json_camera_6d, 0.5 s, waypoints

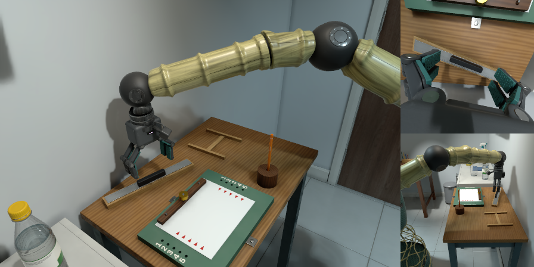R -143 89 836, 5 85 52, -74 38 -55, 107. Base. Camera 1375, -4 -85 -53
{"arm": {"position": [-0.143, 0.089, 0.836], "rotation": [0.672, 0.359, -0.648, -0.739, 0.382, -0.555], "gripper": 0.107}, "base": [0.000, 0.000, 0.000]}

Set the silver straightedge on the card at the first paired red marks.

{"arm": {"position": [-0.155, 0.084, 0.845], "rotation": [0.605, 0.397, -0.690, -0.795, 0.345, -0.499], "gripper": 0.107}, "base": [0.000, 0.000, 0.000]}
